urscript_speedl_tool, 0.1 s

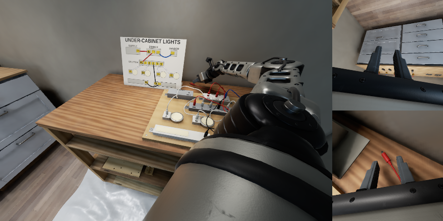R 215 354 722, -38 68 63, 86 0 51, 37. L -633 143 -98, -43 82 39, -68 0 -74, 26. Base. Head -52 41. Camera 399, 0 66 75, 100 0 0

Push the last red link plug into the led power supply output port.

speedl(in_tool([0.016, -0.011, 0.060, 0.00, 0.00, 0.00]), a=5) # right
rq_move(170) # right
speedl(in_tool([0.000, 0.000, 0.000, 0.00, 0.00, 0.00]), a=5) # left
rq_move(196) # left
set_base([0.000, 0.000, 0.00])
set_head([0.00, 0.00])
